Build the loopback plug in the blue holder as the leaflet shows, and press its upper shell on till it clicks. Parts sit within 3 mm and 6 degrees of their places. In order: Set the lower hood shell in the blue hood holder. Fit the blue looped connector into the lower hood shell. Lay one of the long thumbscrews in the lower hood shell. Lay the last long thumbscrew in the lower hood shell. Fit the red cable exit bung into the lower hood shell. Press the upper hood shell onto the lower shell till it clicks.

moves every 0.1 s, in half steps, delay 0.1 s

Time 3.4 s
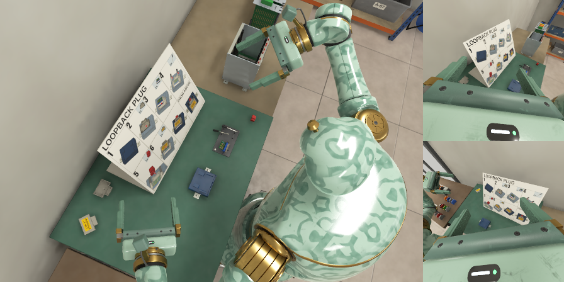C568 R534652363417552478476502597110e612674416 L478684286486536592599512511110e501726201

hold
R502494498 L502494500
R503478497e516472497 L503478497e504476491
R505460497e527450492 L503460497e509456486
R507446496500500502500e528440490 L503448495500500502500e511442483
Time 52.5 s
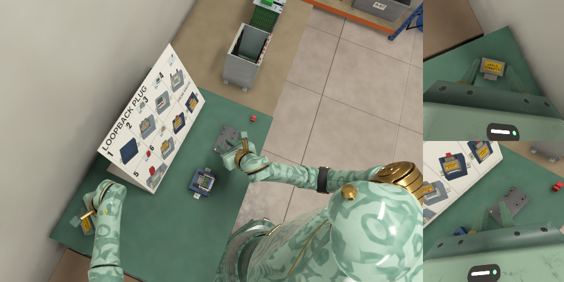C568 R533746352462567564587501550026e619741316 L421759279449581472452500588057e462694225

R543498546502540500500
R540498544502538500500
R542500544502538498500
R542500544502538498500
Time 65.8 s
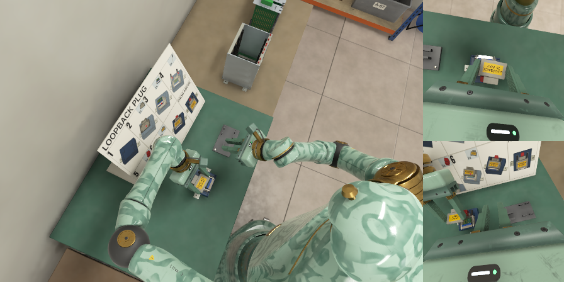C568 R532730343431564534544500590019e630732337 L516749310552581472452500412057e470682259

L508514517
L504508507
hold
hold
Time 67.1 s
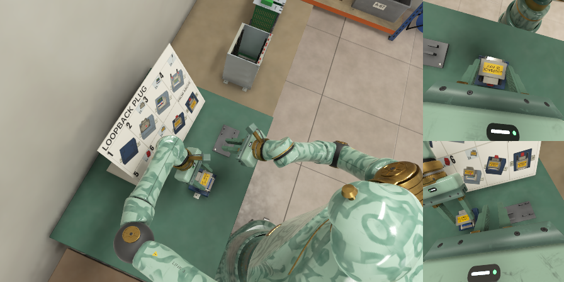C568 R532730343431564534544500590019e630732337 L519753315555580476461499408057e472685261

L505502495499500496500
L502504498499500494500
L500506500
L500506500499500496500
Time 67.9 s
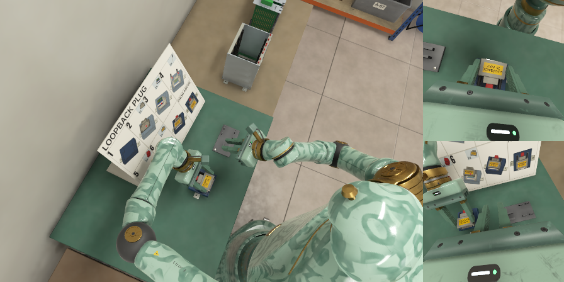C568 R532730343431564534544500590019e630732337 L521755314559576474461499408057e473687261

L504502499
L503502497500500502500
L502502498501500506500
L500504500502500508500
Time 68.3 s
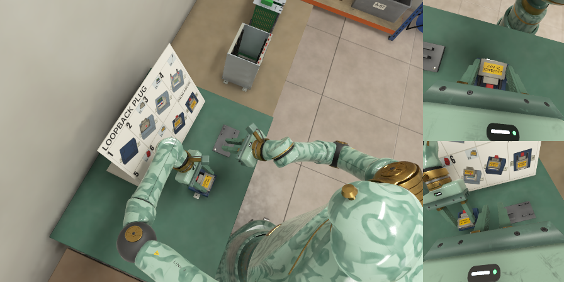C568 R532730343431564534544500590019e630732337 L521755313559576474461499408057e473687261

L500504498504500507500
hold
L499500496
L499500496
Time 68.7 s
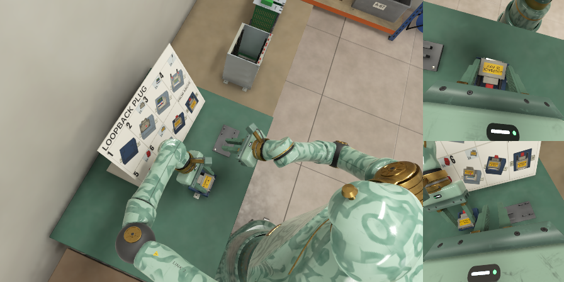C568 R532730343431564534544500590019e630732337 L521756313555580475460499408057e472687261

L500500498
L502502500
hold
L500502500
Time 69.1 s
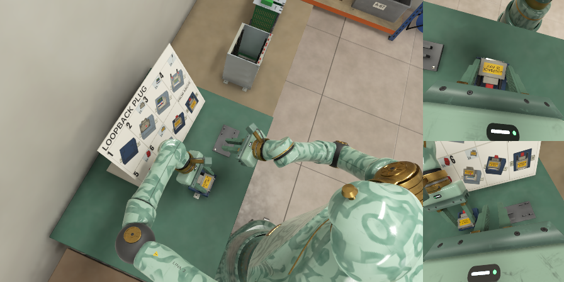C568 R532730343431564534544500590019e630732337 L521756313555580476460499408057e472687261

L500502500
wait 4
L502506500
L502510500500500502500
L502516500
L502520500500500502500
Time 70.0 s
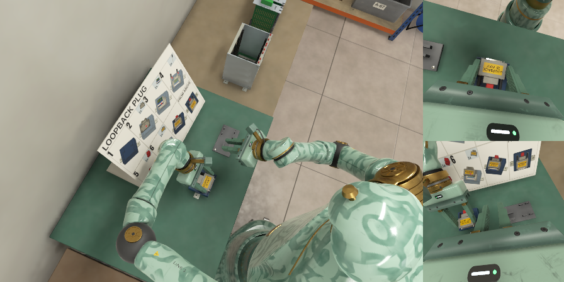C568 R532730343431564534544500590019e630732337 L521757313555580475461499408057e473687261

L502524500500500502500
L502526498501500504500
L502526500
L502528500
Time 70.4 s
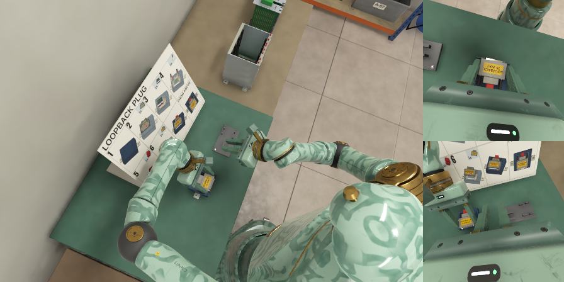C568 R532730342431564534544500590019e630732337 L521757314554580475461498408057e473687262

hold
L502526498
L502518498502500502500
L502508498500500500500
L502504498500500498500
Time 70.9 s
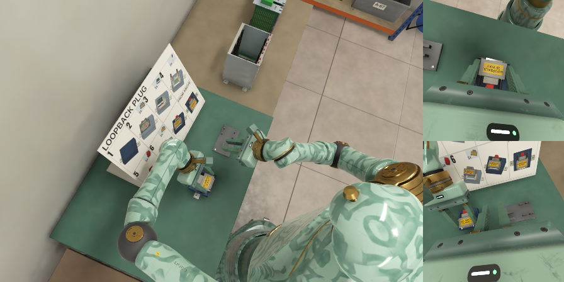C568 R532730343431564534544500590019e630732337 L521757314554580475461498408057e473687262

L502500500
hold
hold
hold
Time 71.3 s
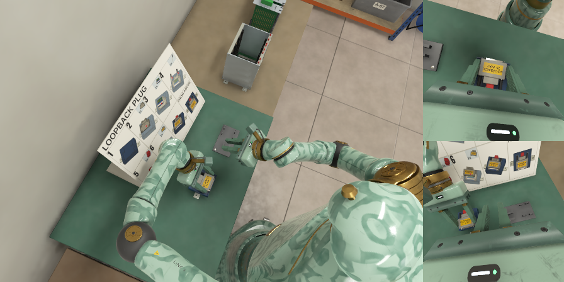C568 R532730343431564534544500590019e630732337 L521757314555580475461498408057e473687261

hold
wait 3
L500500498500500500510
L500500498500500500509
hold
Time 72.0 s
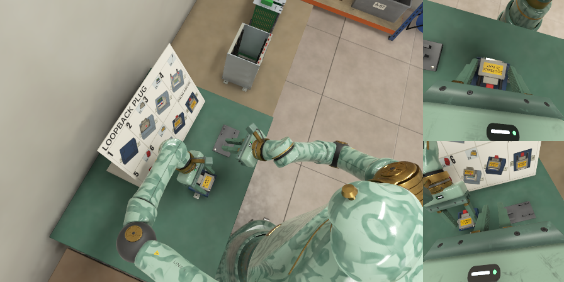C568 R532730343431564534544500590019e630732337 L521757313555580475461498408067e473687261

L502500500
L502494500
L502482500
L498460492499492494500
L498436480497482486500
